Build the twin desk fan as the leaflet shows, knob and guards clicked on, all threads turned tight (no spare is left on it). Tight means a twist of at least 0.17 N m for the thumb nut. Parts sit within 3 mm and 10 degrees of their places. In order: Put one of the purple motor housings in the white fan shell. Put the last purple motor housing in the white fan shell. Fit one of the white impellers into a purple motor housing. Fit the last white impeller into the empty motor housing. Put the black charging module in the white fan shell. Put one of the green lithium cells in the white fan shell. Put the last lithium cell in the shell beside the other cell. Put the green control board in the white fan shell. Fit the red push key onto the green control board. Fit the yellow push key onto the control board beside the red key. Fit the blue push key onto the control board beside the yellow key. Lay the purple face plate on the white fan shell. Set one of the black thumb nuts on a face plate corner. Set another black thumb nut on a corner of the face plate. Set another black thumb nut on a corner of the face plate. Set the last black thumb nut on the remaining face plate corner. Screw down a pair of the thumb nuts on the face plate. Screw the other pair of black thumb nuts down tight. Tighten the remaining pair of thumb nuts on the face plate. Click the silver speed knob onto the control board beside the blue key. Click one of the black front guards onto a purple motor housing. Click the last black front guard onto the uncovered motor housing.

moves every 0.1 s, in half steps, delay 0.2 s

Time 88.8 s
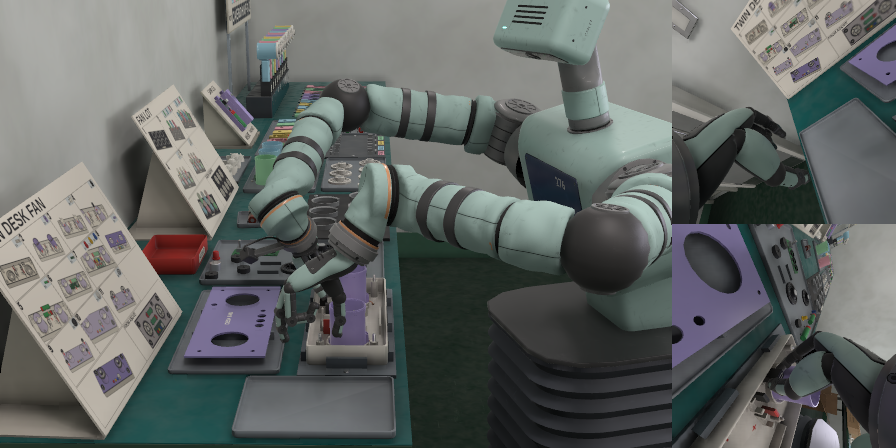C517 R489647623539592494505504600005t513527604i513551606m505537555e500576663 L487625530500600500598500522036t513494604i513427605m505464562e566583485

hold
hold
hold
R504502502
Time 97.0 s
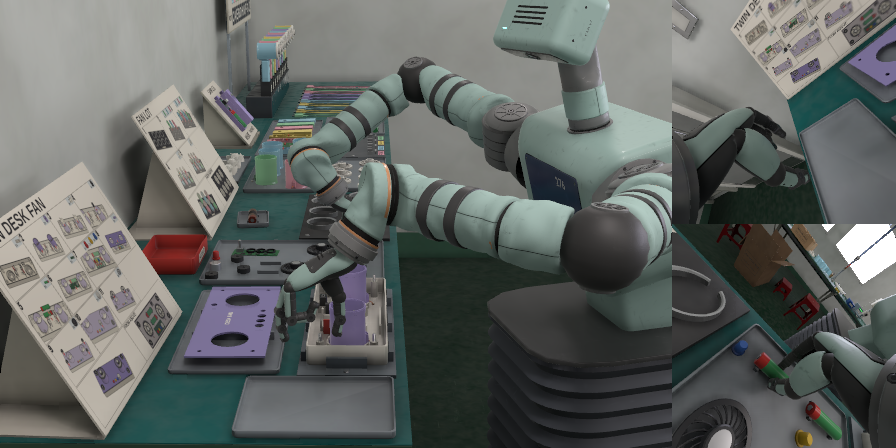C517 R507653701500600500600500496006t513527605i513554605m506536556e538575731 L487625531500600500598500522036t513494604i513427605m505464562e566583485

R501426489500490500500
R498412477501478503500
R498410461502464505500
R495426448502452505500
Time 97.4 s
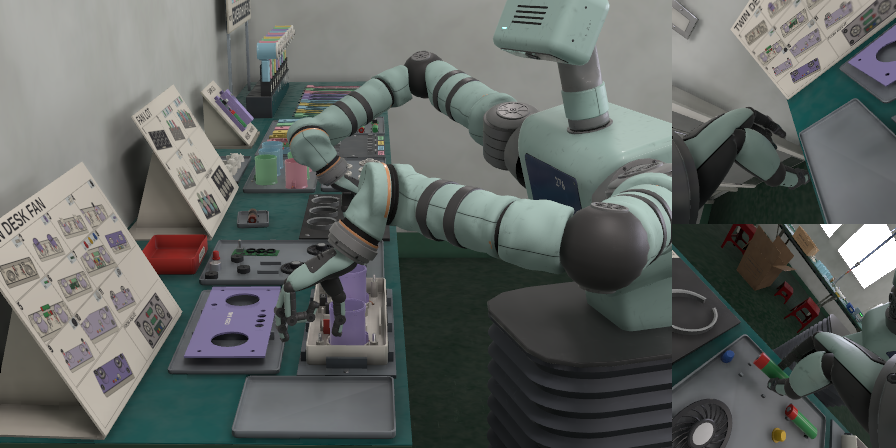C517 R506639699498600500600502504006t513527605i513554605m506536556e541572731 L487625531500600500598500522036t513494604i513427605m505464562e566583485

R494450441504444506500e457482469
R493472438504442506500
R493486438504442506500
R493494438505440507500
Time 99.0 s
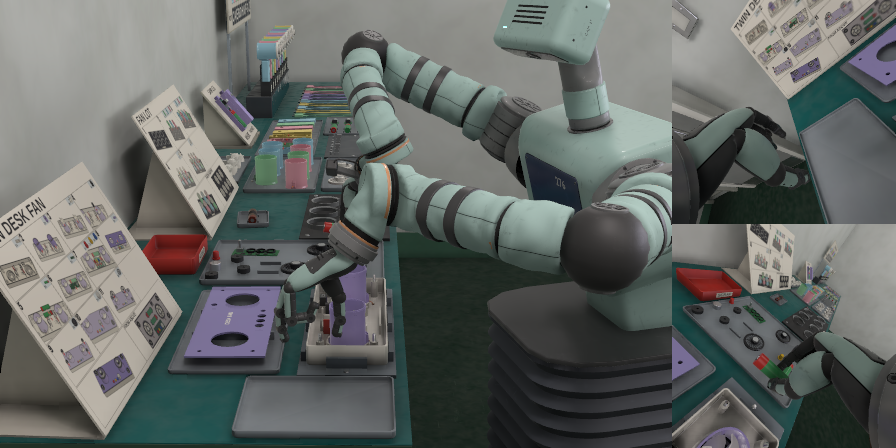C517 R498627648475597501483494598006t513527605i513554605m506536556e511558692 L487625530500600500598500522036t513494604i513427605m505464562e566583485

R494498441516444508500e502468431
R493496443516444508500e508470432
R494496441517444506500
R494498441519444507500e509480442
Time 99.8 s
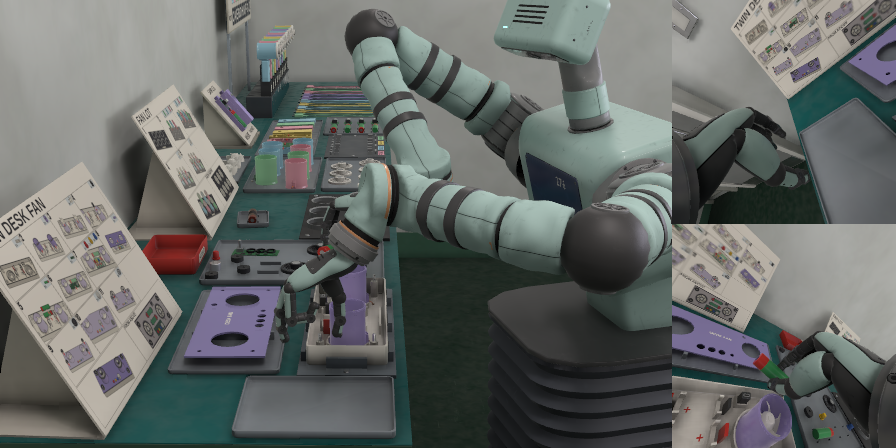C517 R494628619463593502416465541006t513527605i513554605m506536556e513545659 L487625530500600500598500522036t513494604i513427605m505464562e566583485

R496552455518458505500
R496558469513468505500
R499550484505482503500
R501532494502492501500e496522473
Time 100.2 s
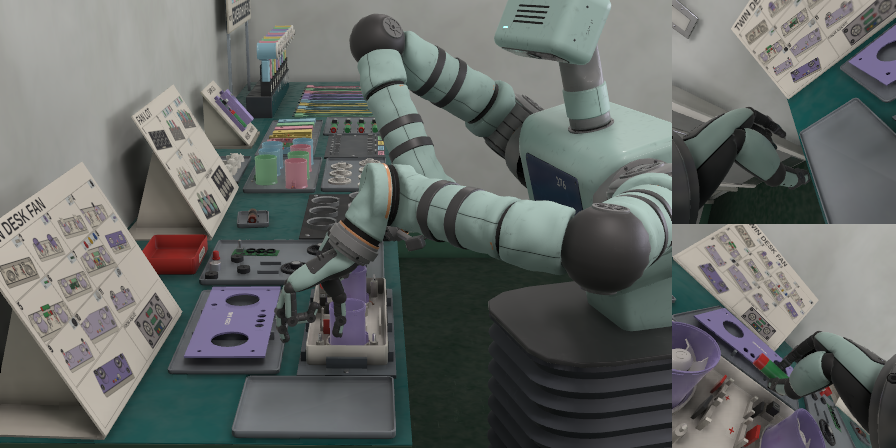C517 R492637610459591503410458510006t513527605i513554605m506536556e514547649 L487625530500600500598500522036t513494604i513427605m505464562e566583485

R502516501e498512486
R503506504e499506493
R501504503e500504496
R502504501
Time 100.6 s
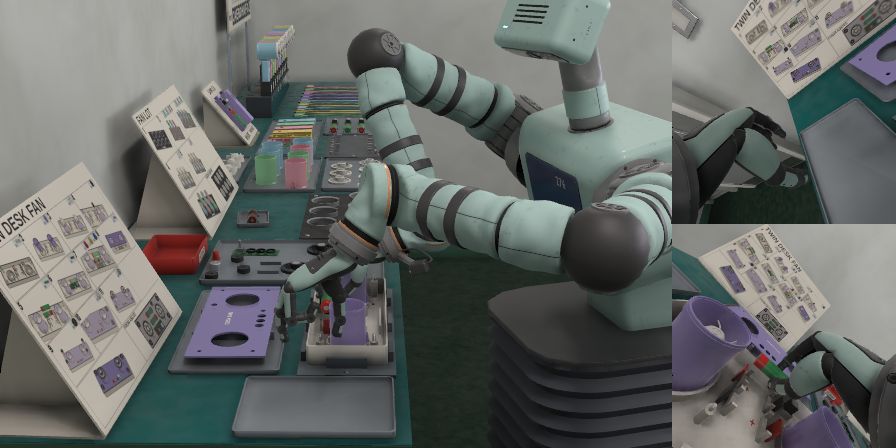C517 R492644608458591502410458503006t513527605i513554605m506536556e513552641 L487625530500600500598500522036t513494604i513427605m505464562e566583485

R501504503
hold
hold
hold
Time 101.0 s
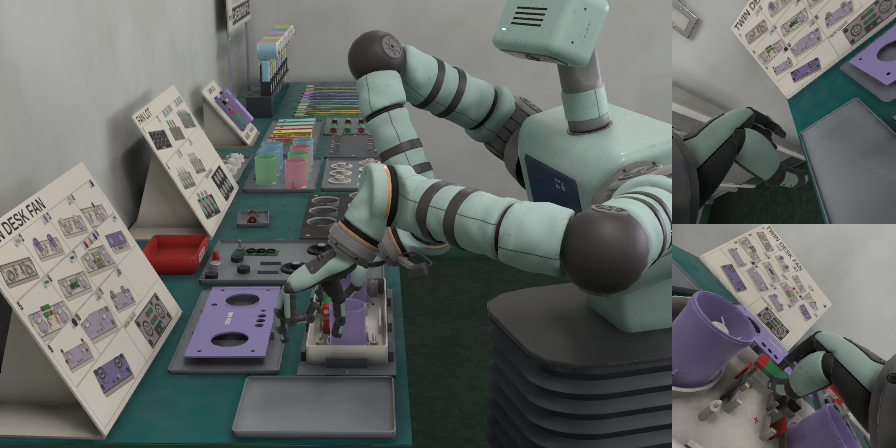C517 R492645608458591502409458503006t513527605i513554605m506536556e513553640 L487625530500600500598500522036t513494604i513427605m505464562e566583485

hold
R502498501
hold
hold
hold
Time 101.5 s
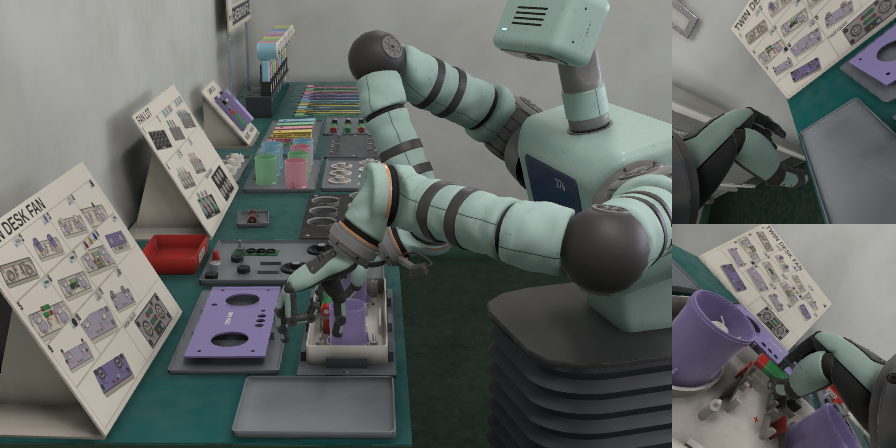C517 R492645608458591502409458503006t513527605i513554605m506536556e513553640 L487625530500600500598500522036t513494604i513427605m505464562e566583485

hold
hold
R502496505
hold
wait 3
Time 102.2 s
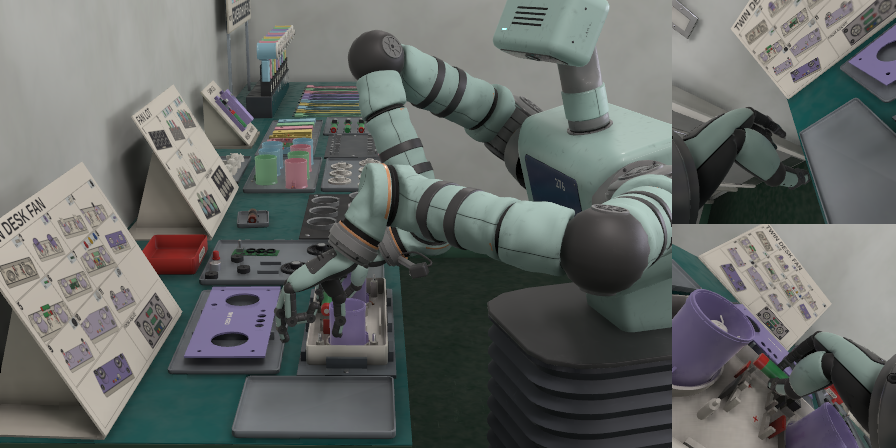C517 R492645608458591502409458504006t513527605i513554605m506536556e513553640 L487625530500600500598500522036t513494604i513427605m505464562e566583485

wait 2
R502498505496500500500e505494494
R503500508491500500500e511490488
R504504506e506498488
R503510504e503506486
R501510503e502508487
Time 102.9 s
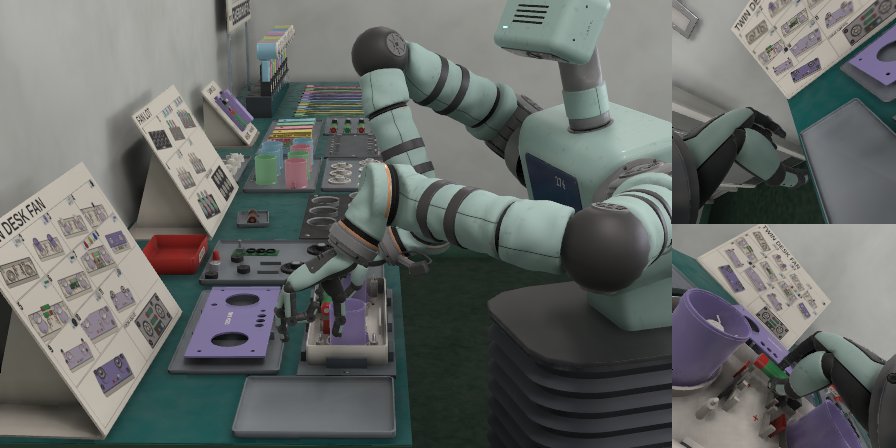C517 R492646609458591499409458505006t513527605i513554605m506536556e515551638 L487625530500600500598500522036t513494604i513427605m505464562e566583485

R501508503e500508491
hold
hold
hold
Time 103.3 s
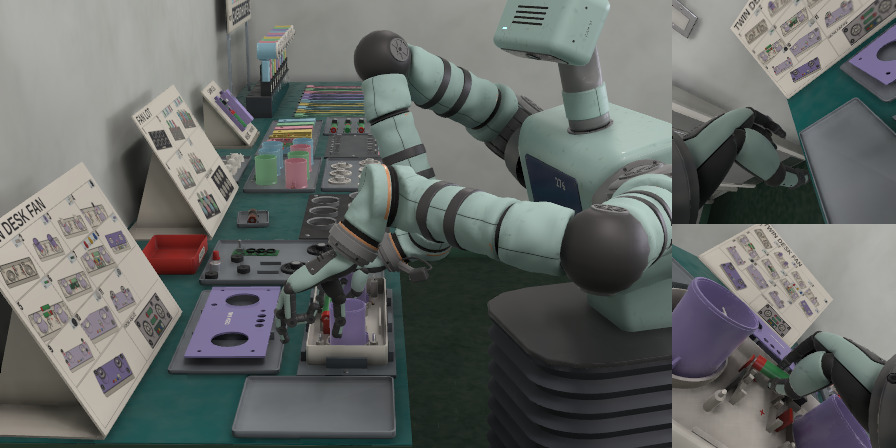C517 R492648609458591499409458505006t513527605i513554605m506536556e516552636 L487625530500600500598500522036t513494604i513427605m505464562e566583485

hold
hold
R502494501t502506499m500501499
R502490501
R501488503
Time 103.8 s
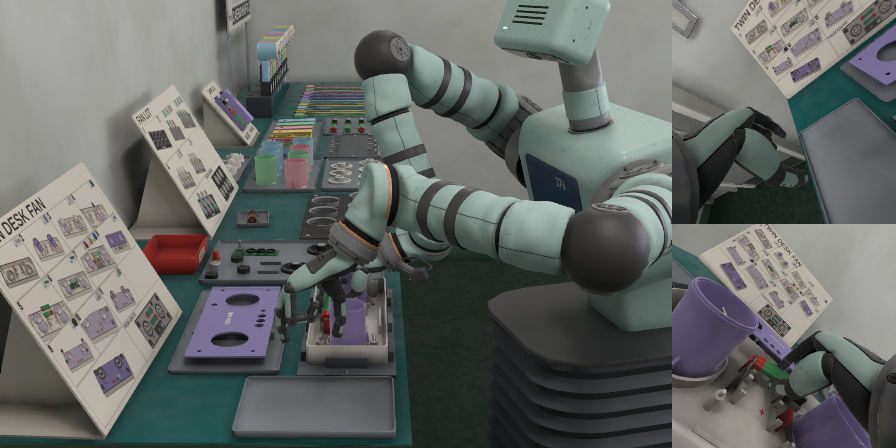C517 R492648609458591499409458505006t513527605i513554605m506536556e516552636 L487625530500600500598500522036t513494604i513427605m505464562e566583485

R501488503
R502490501
hold
hold
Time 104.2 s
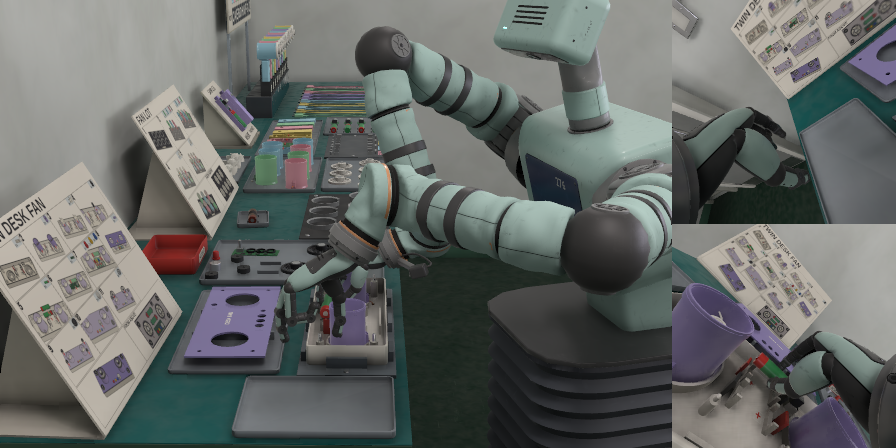C517 R492646609458591499409458505006t514527605i513554605m506537555e516550637 L487625530500600500598500522036t513494604i513427605m505464562e566583485

R503498504
hold
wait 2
R501496503496494498500e503494504
R501498503497490496500e505488503
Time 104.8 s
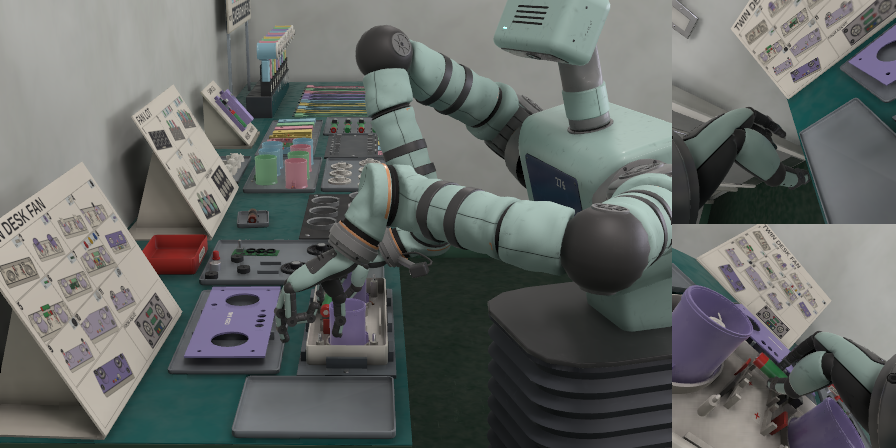C517 R492646609458591499409458505006t514527605i513554605m506537555e516551637 L487625530500600500598500522036t513494604i513427605m505464562e566583485

R501500503499492497500e506492496
R501504503499496497500t499506498e507498490
R501508503e504504488
R501506503e500508491
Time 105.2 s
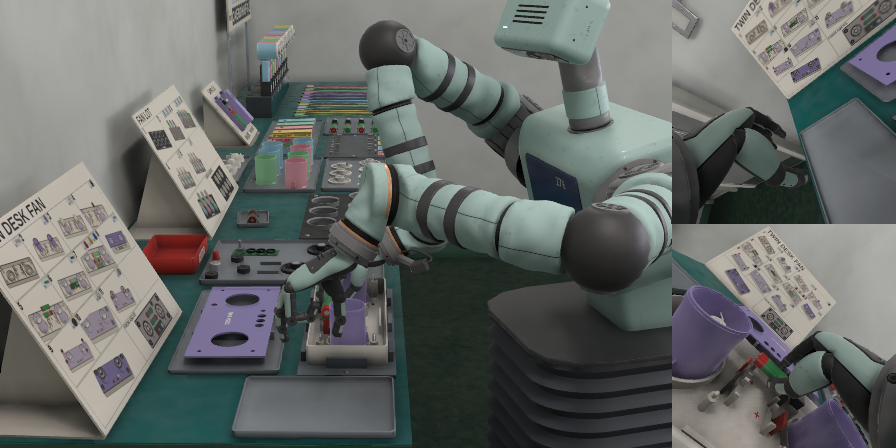C517 R492647609460592495408460501006t514527605i513554605m506537555e518548636 L487625530500600500598500522036t513494604i513427605m505464562e566583485

R501502503e502504492
Re499504497
hold
hold
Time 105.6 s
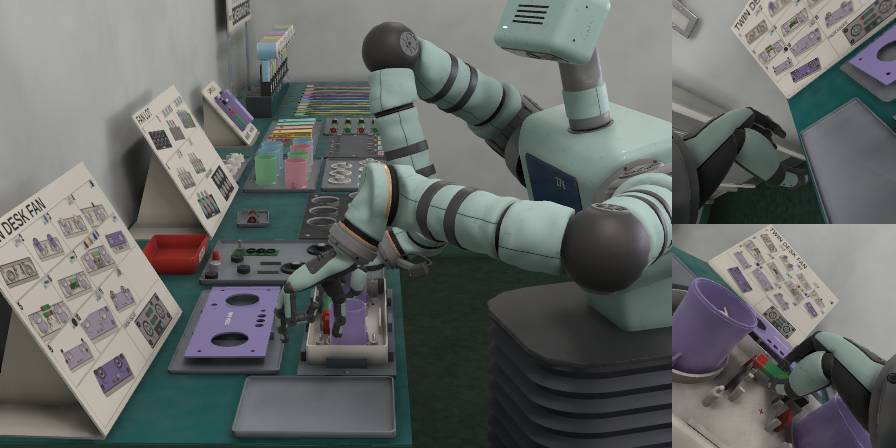C517 R492648609460592495408460501006t513527605i513554605m506537555e519549634 L487626530500600500598500522036t513494604i513427605m505464562e566583485

hold
R504502502500504500500
R504506502498510499500
R501508503497512501500
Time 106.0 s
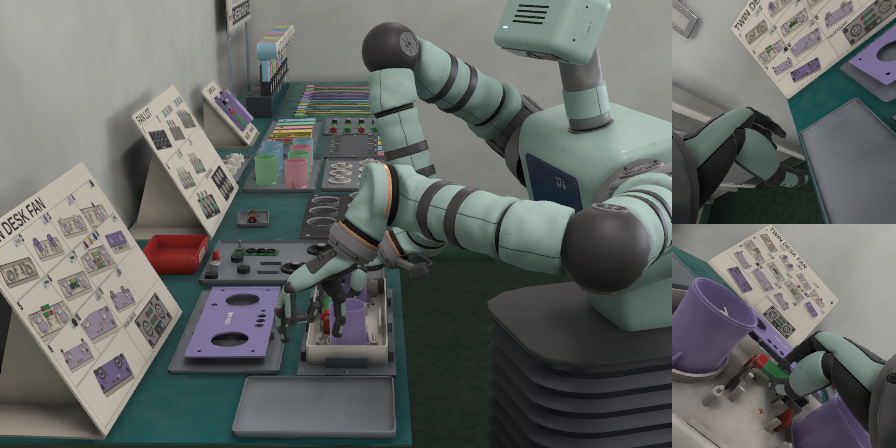C517 R492648609460592496408460502006t513527605i513554605m506537555e519549633 L487625530500600500598500522036t513494604i513427605m505464562e566583485

R501508503497510501500t500504499i500495499
R502504501500506500500t500501500i500498500
Rt500499500i500501500
Ri500501500
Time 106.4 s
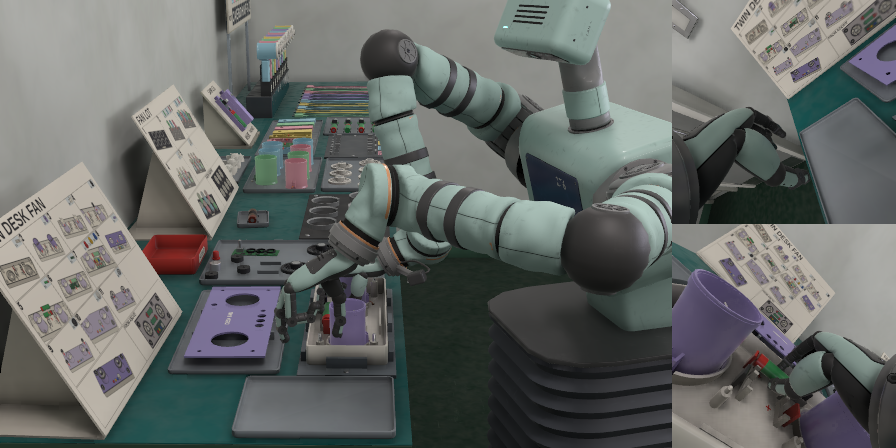C517 R492650609460592497409460509006t513527605i513554606m506537555e518552632 L487625530500600500598500522036t513494604i513427605m505464562e566583485

Rt500498500i500502500
Rt500498500i500503500
Rt500497500i500504500
Rt500496500i500502500m500500502
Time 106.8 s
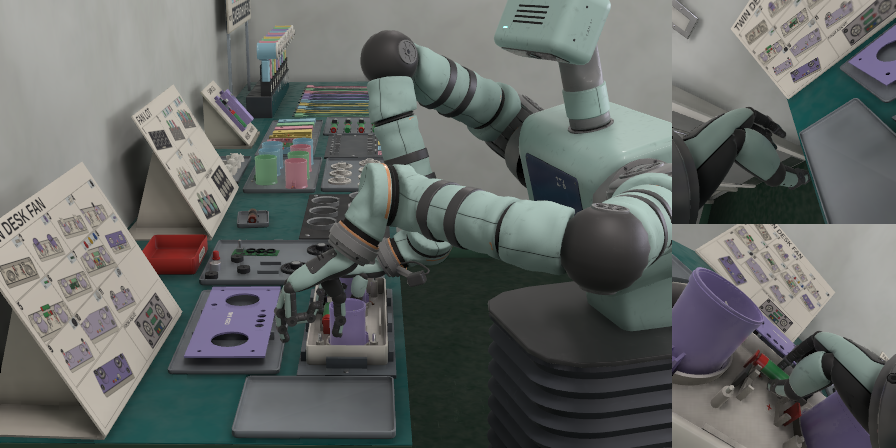C517 R492650609460592498409460509010t512525605i513556606m506537555e518552632 L487625530500600500598500522036t513494604i513427605m505464562e566583485

Rm500499504
Ri500499500m500500505
Rm500500504
Rm500500503
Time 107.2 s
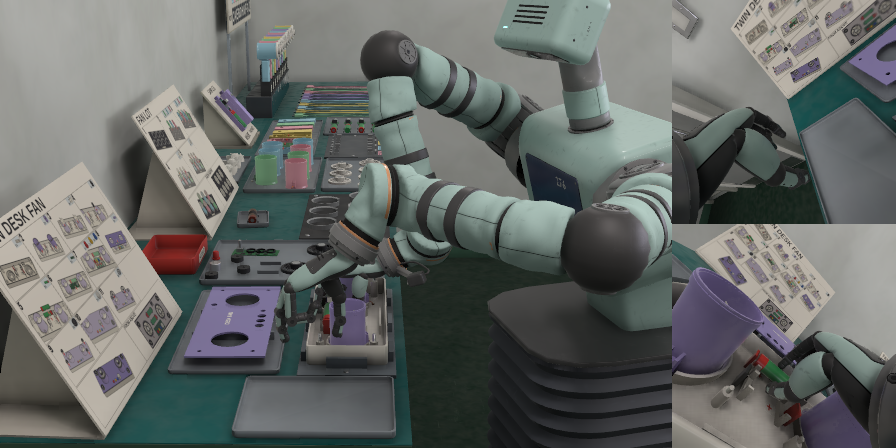C517 R492650609460592498409460509014t512521605i513558606m506537558e518552632 L487625530500600500598500522036t513494604i513427605m505464562e566583485

hold
hold
R507482504
R512464504500502500500
R513444509499508502500
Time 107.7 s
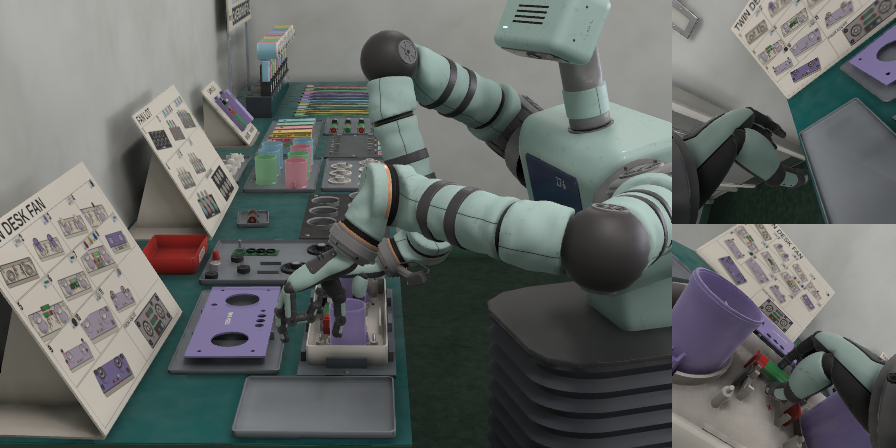C517 R492650609460592498409460509014t512521605i513558606m506537562e518551632 L487625530500600500598500522036t513494604i513427605m505464562e566583485

R512428513498516504500t501499500i500502500
R509422522498530504500t501498500
R508428533497544505500t500498500
R509454540499556506500t500499500
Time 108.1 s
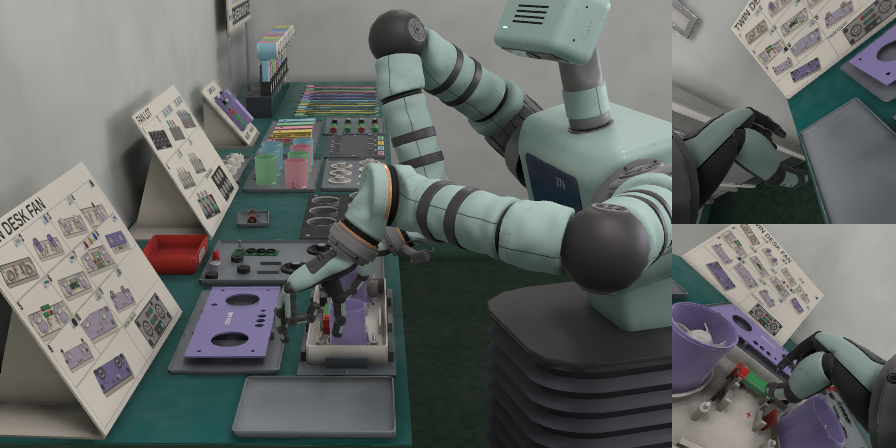C517 R494639611459591500410459515014t512521605i513558606m506537562e522543636 L487625530500600500598500522036t513494604i513427605m505464562e566583485

R509480543499560506500
R507494544496562507500
R506498546494562508500
R508498547494562508500
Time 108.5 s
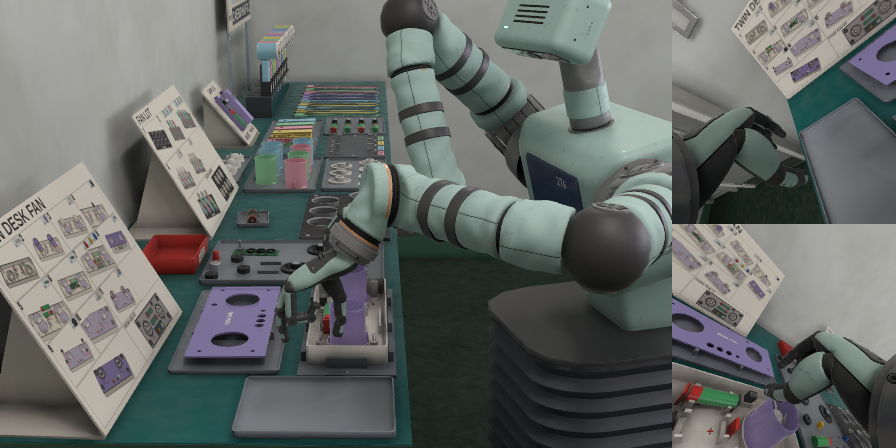C517 R496629619458590514424457548017t513519605i513560606m506537562e526537638 L487625530500600500598500522036t513494604i513427605m505464562e566583485

R508498547494562508500
R509498545492562507500
R508498547490562506500e468522531
R506498546490560506500e467522539
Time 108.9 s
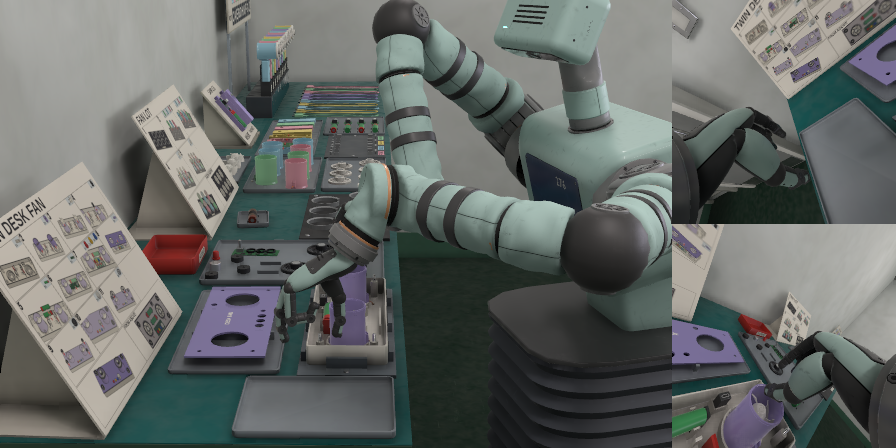C517 R498629629463588528456456579017t513519605i513560606m506537562e522541639 L487625530500600500598500522036t513494604i513427605m505464562e566583485

R505498547490560506500
R507498548488560505500
R508498547488560505500
R508498547487560507500
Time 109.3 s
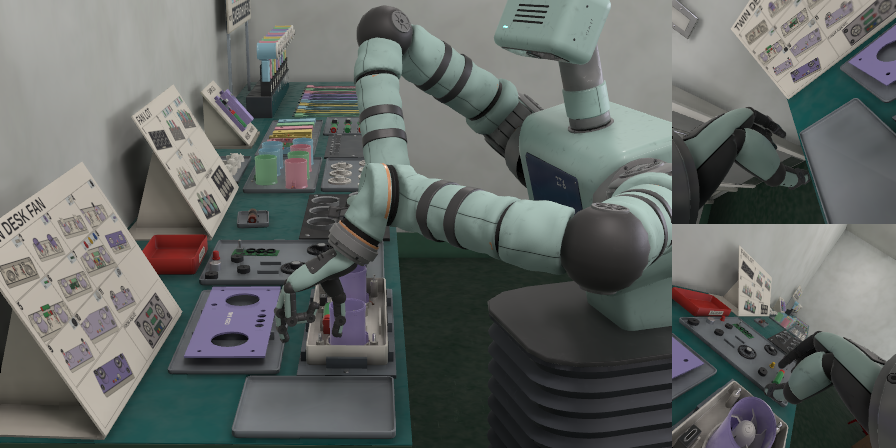C517 R499629640475590537505463593017t513519605i513560606m506537562e515545651 L487625530500600500598500522036t513494604i513427605m505464562e566583485

R507498548486558506500
R506498550484558505500
R507498548484558505500
R507498548484558505500
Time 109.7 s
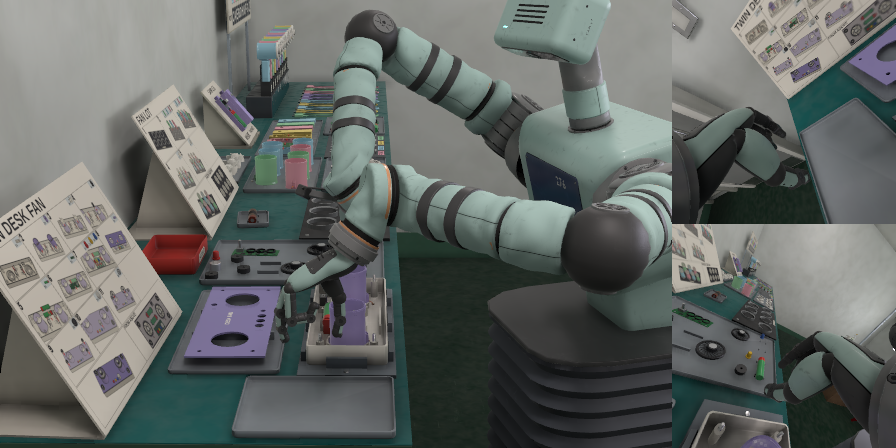C517 R501629650488593535547474584017t513519605i513560606m506537562e511547668 L487625530500600500598500522036t513494604i513427605m505464562e566583485

R507496548481558506500
R508498549481558506500
R508504549481558506500
R508526549479558505500
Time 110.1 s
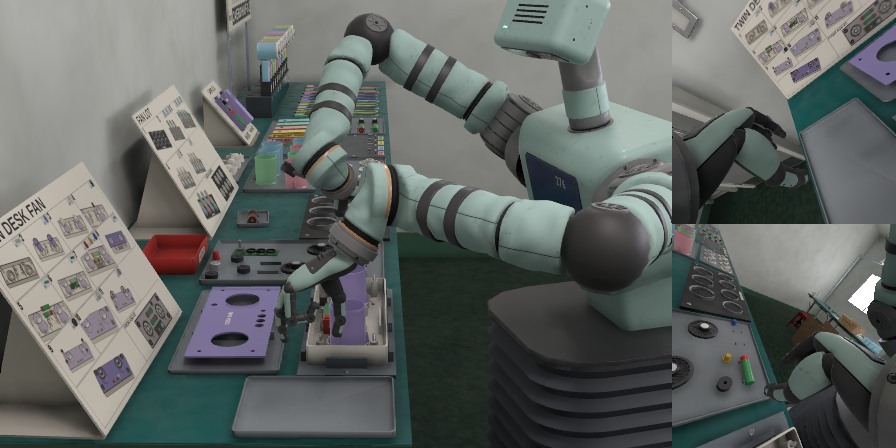C517 R502629659496596527577486562017t513519605i513560606m506537562e513550685 L487625530500600500598500522036t513494604i513427605m505464562e566583485

R508546549478556504500
R509560547478552504500
R508564542479548505500
R507554530487534504500
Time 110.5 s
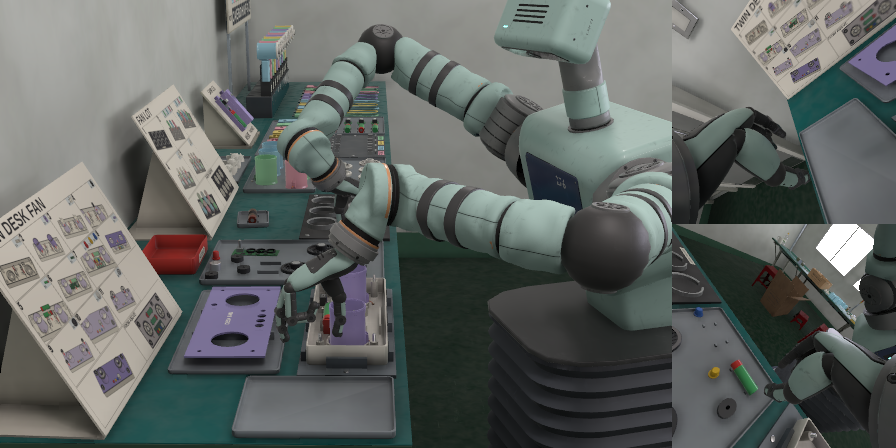C517 R504637670501600510598497519017t513519605i513560606m506537562e521561711 L487625530500600500598500522036t513494604i513427605m505464562e566583485

R506538519492520503500
R504518506495510502500
hold
R503496499
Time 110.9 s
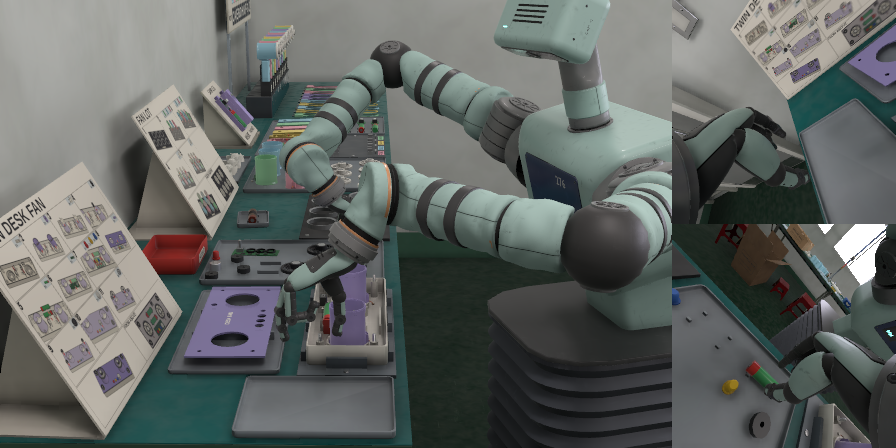C517 R505648676500600500600500497017t513519605i513560606m506537562e525566717 L487625531500600500598500522036t513494604i513427605m505464562e566583485

hold
hold
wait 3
R502498496
hold
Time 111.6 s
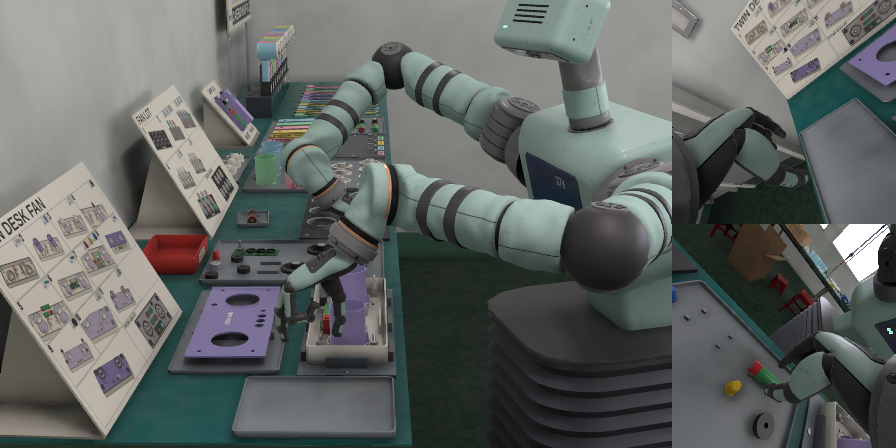C517 R505648676500600499600500496017t513519605i513560606m506537562e525566718 L487625530500600500598500522036t513494604i513427605m505464562e566583485

hold
R502496501
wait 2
R503498499
R504506497
R504518497501500498500
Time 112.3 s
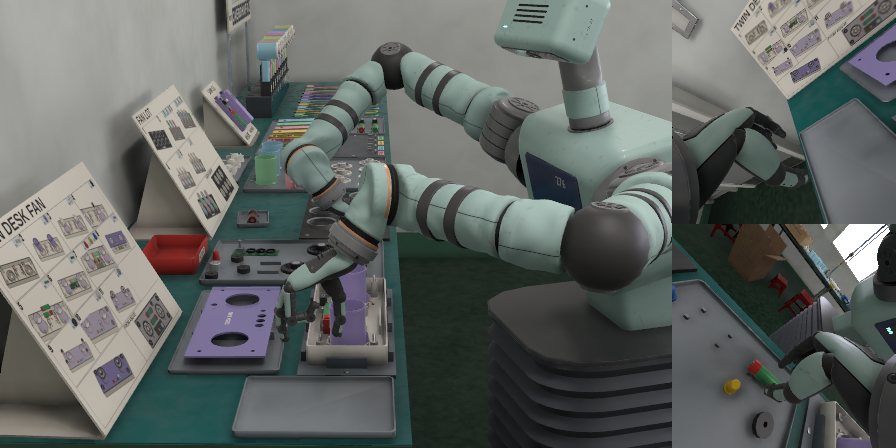C517 R505648676500600499600500496017t513519605i513560606m506537562e525566718 L487625530500600500598500522036t513494604i513427605m505464562e566583485

R503522499
R502518501
R502512501
hold
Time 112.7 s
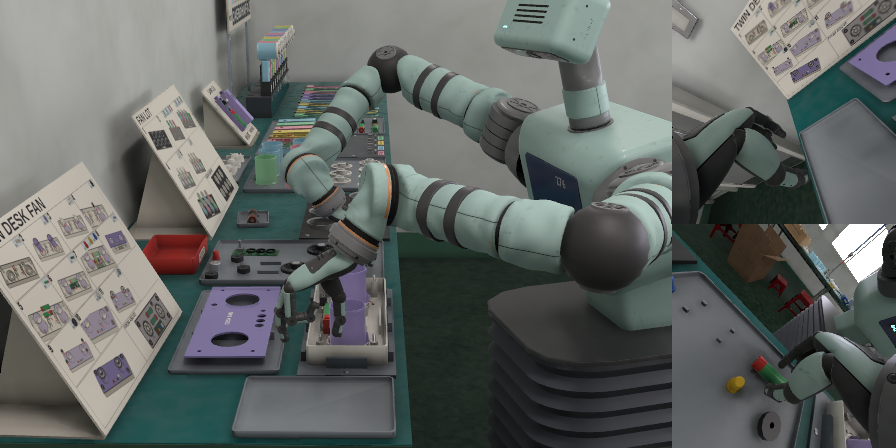C517 R505652675501600500600499496017t513519605i513560606m506537562e523568717 L487625530500600500598500522036t513494604i513427605m505464562e566583485

hold
Rt500504500i500496500
Rt500506500i500493500
Rt500506500
Rt500505500i500493500
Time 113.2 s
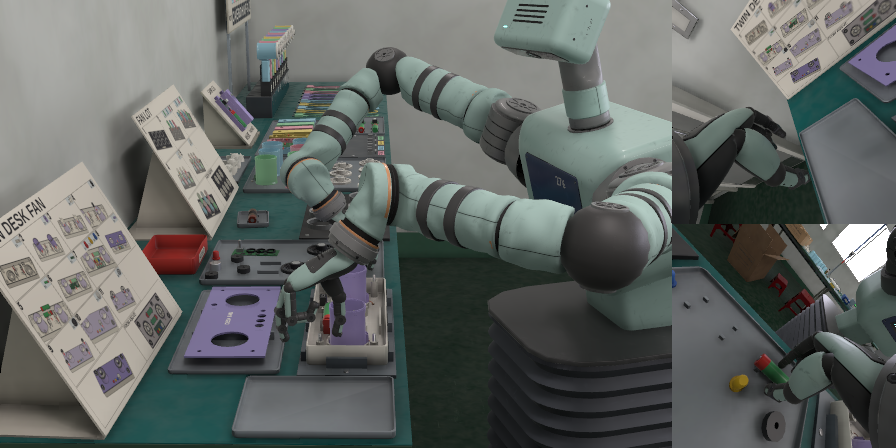C517 R505654675501600500600499496014t513521605i513558606m506537562e522569716 L487625530500600500598500522036t513494604i513427605m505464562e566583485

Rt500505500i501493500
Rt500502499i500496499
Rt500506498i501493497m500500499
Rm500500497
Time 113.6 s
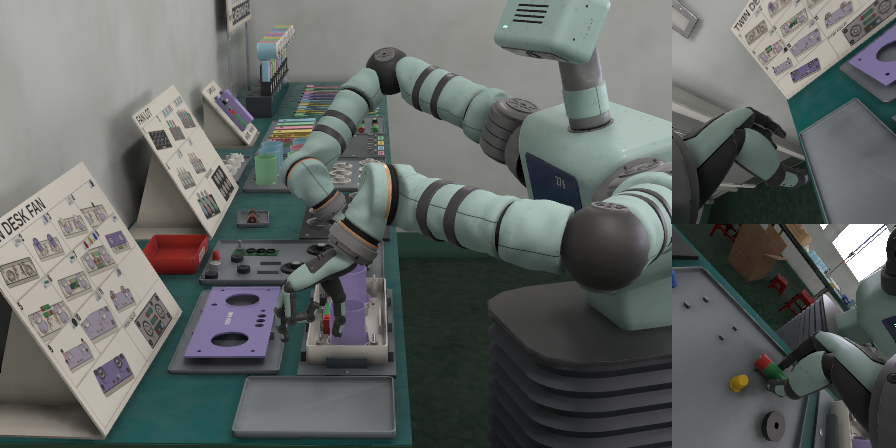C517 R505654675501600500600499496007t513525605i513553607m506537562e522569716 L487625530500600500598500522036t513494604i513427605m505464562e566583485

Rt500508498i501492498
Rm500500497
Rm500500497
hold
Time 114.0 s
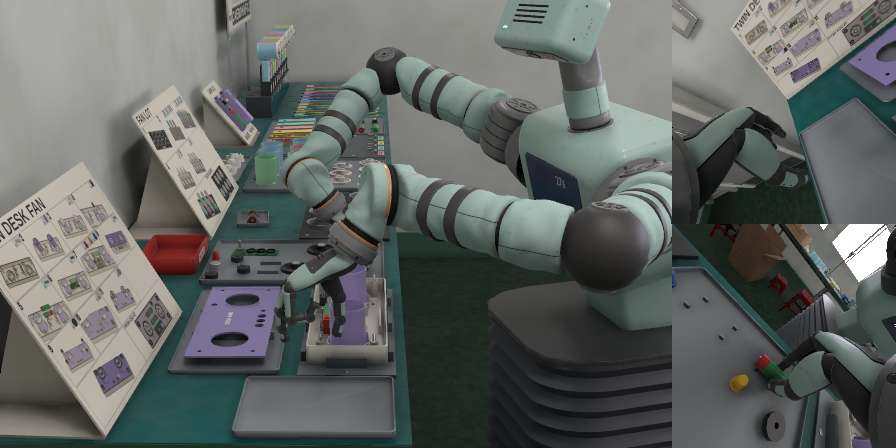C517 R505654675501600500600499496006t513526605i513552606m506537559e522569716 L487625530500600500598500522036t513494604i513427605m505464562e566583485

hold
R503480499
R502460496
R501436485500500504500
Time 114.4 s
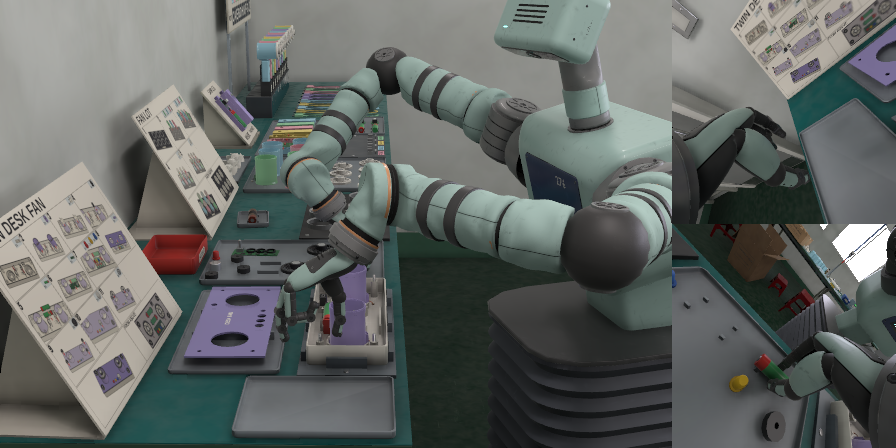C517 R505654675501600500600499496006t513526605i513552606m506537557e522569716 L487625530500600500598500522036t513494604i513427605m505464562e566583485

R500418469501500507500e510468494
R499414436501500512500e497460476
R497422404501500516500
R496444385501500521500
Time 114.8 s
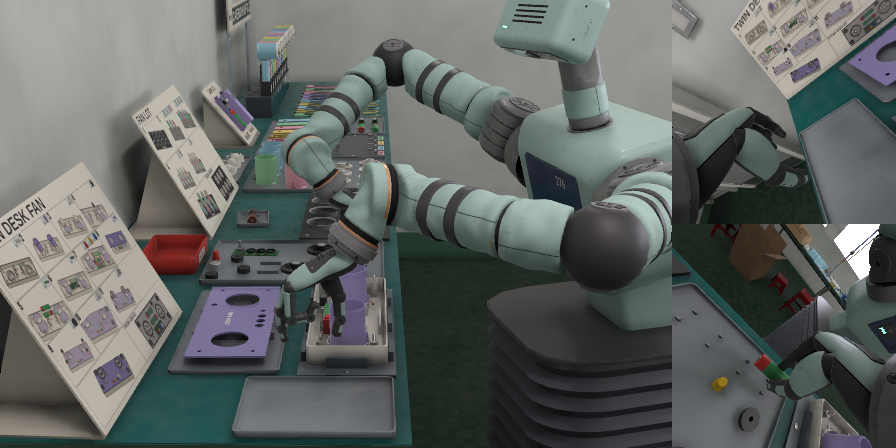C517 R505639670496600500600504496006t513526605i513552606m506537557e525561716 L487625531500600500598500522036t513494604i513427605m505464562e566583485

R498470377500500522500
R497486375500502522500
R497494375500502522500
R497498375499500524500e459486396
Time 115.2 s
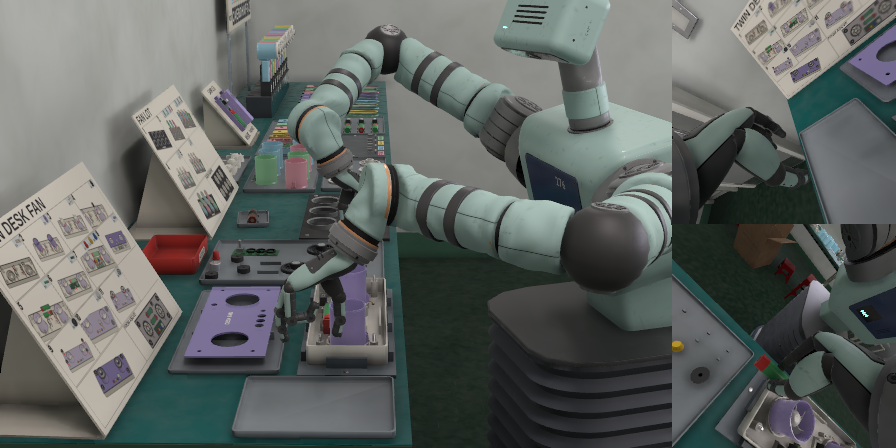C517 R503629645480598501598520496006t513526605i513552606m506537557e517556701 L487625530500600500598500522036t513494604i513427605m505464562e566583485

R498502377497500523500e468488391
R497506391496500521500
R498516411498500517500
R499538445498500513500
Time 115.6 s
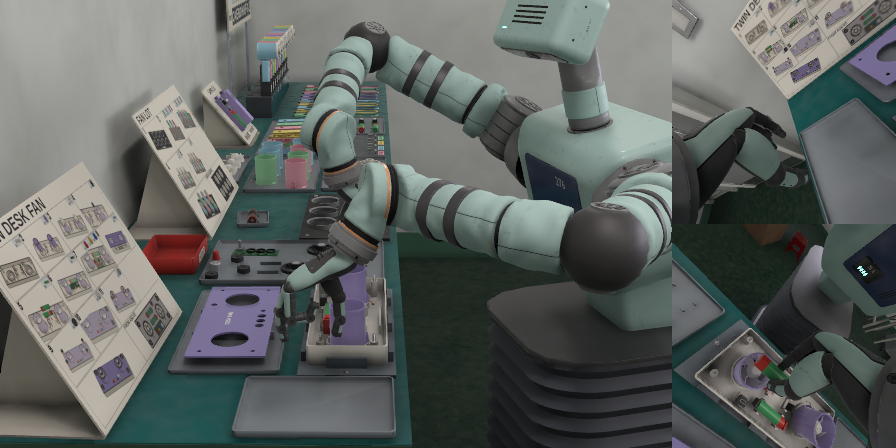C517 R501629618464593502593536496006t513526605i513552606m506537557e509553678 L487625530500600500598500522036t513494604i513427605m505464562e566583485

R501556476
R501554494
R502542501
R502524501
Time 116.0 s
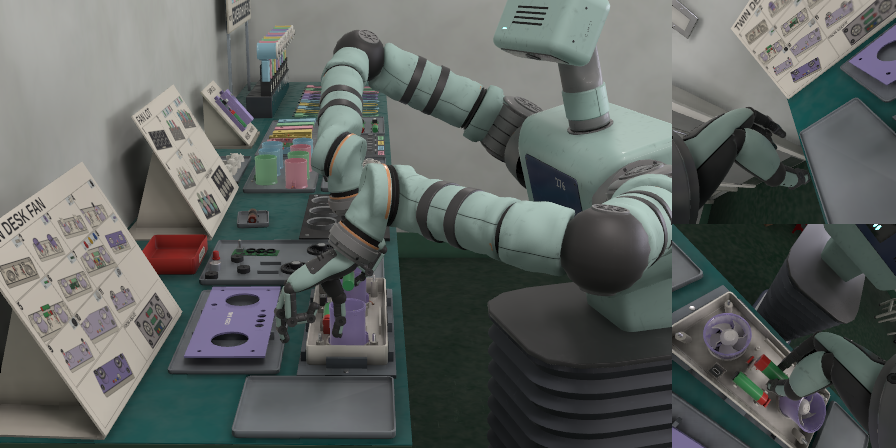C517 R500638608458591503591542496006t512526605i513552606m506537557e506558669 L487625530500600500598500522036t513494604i513427605m505464562e566583485

R502510501
R502506501
R504504502
R501502503
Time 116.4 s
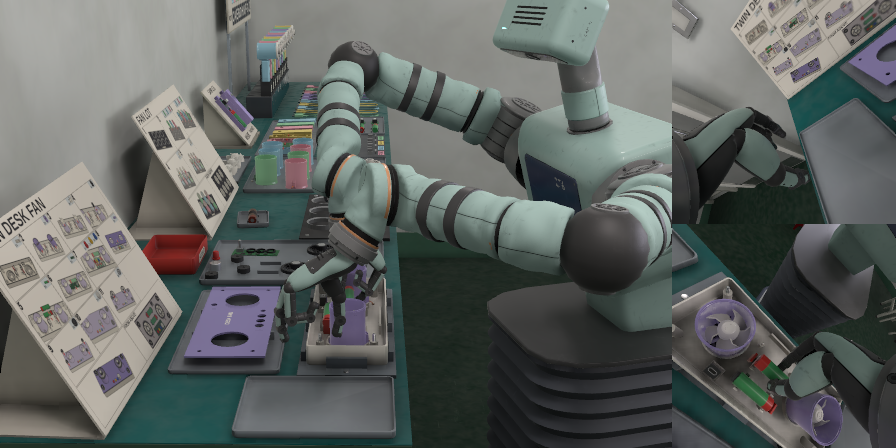C517 R500644608458591502591542496006t512526605i513552606m506537557e505561669 L487625530500600500598500522036t513494604i513427605m505464562e566583485

R501502503
hold
hold
hold
